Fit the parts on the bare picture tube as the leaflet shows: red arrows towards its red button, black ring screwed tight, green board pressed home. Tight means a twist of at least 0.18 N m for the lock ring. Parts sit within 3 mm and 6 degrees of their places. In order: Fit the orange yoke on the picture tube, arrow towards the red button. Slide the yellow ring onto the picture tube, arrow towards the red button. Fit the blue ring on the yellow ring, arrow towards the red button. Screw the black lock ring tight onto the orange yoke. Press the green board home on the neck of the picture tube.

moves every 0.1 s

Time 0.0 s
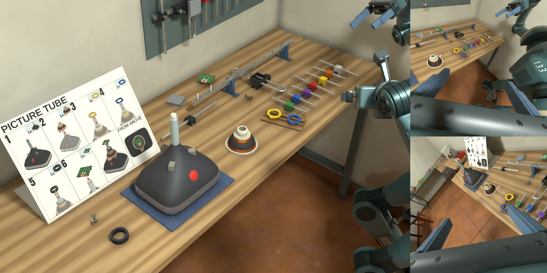C539 R619665587425550456474539589110e682699647 L594656477505555583600497496110e621681392

L500500500500500500460
L494506507499495499460
L485515518498488498460
L479521527498483498463
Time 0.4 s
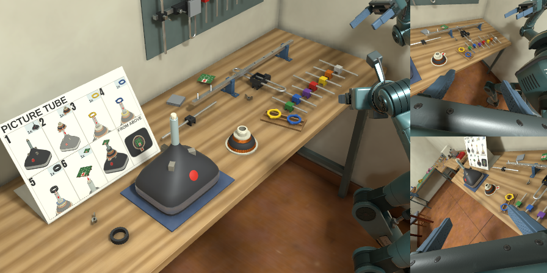C539 R619665587425550456474539589110e682699647 L589660482497557582600495507086e620682392

L477522529498481498500
L477522528498480498500
L476523527498480497500
L477523527498481497500
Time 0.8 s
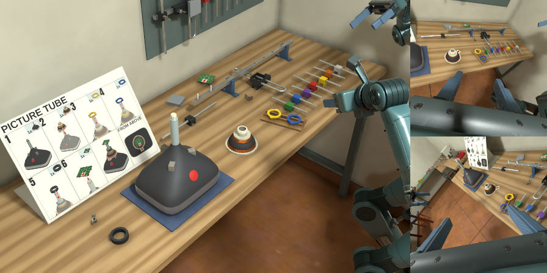C539 R619665587425550456475539589110e682699647 L579670494477560576593492535062e614683396

L477522527498481498500
L477522526498481498500
L477522526498480498500
L478522527498480497500
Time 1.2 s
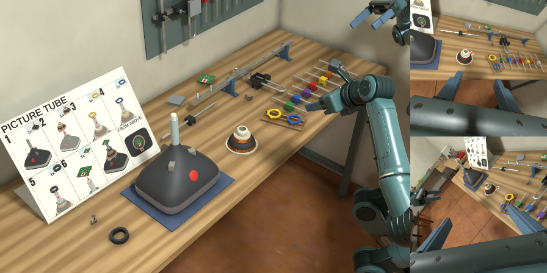C539 R619665587425551456475539589110e682699647 L570680505459564565580490560062e603685405

L479522526498481497500
L478523526497481498500
L478522525497481498500
L478522526498480497500
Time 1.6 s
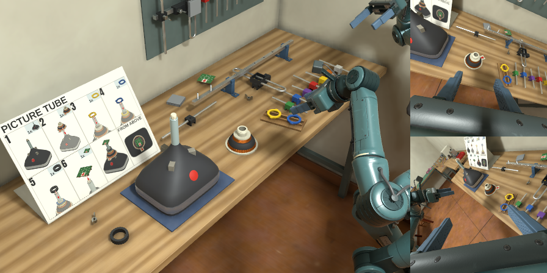C539 R619665587425551457475539589110e682699647 L560689516446568549560490579062e591686420

L479523525498480497500
L479523525498481498500
L479522524497481498500
L479523525497481497500
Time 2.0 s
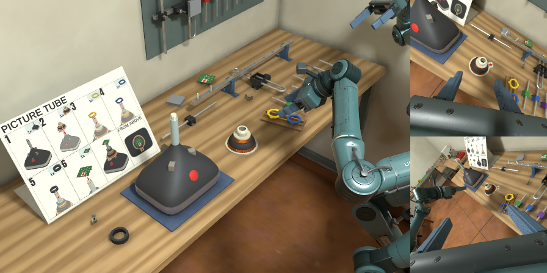C539 R619665587425551457475539589110e682699647 L551699526437572529535492593062e583688439

L480523525498481497500
L480523525498481498500
L481522525498481498500e496499546
L481522525497481497500e498491543
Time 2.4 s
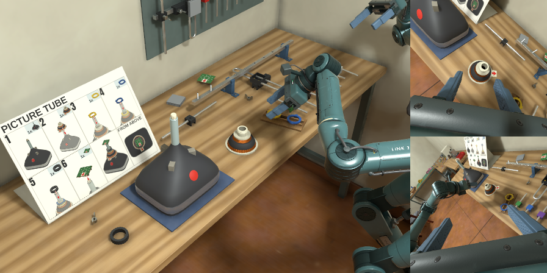C539 R619665587425551457475539589110e682699647 L543709537435575509507494600062e580688458

L480523525497481497500e500486544
L480523524498482497500e503486546
L481522524498482497500e508494549
L484518521498484498500e511497545
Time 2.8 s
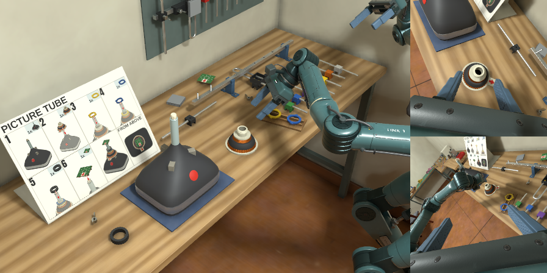C539 R619665587425551457475539589110e682699647 L534718547439578488480499598062e582684478

L489515516499488499500e511502535
L493510511500492499500e509503524
L496506506500496499500e505500514
hold
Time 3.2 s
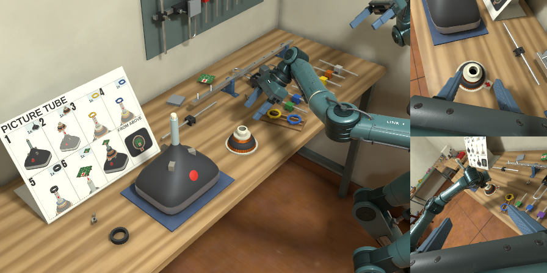C539 R619665587425550456474539589110e682700647 L531722551441578481469500595062e585684490

L499500501
hold
hold
L499502499
L495510495
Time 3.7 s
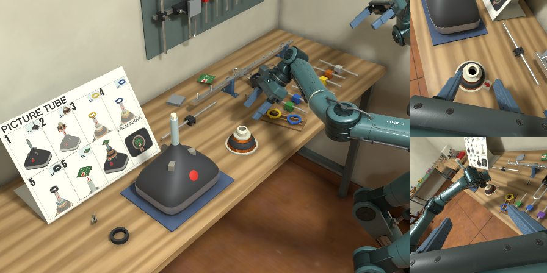C539 R619665587425550456474539589110e682699647 L531722551441578481469500595062e585684490

L491519491
L488524489500500499500
L488523489
L491519492
